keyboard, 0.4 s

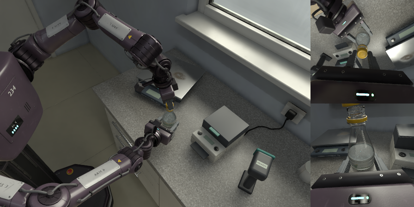R 52 787 560, 52 29 80, 84 0 -54, 60. L 46 658 554, 21 98 4, -21 0 98, 31. Camera 892, -1 77 64, 100 1 0

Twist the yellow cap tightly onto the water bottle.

R> x10 L> d3 f3 k1 j2 x31
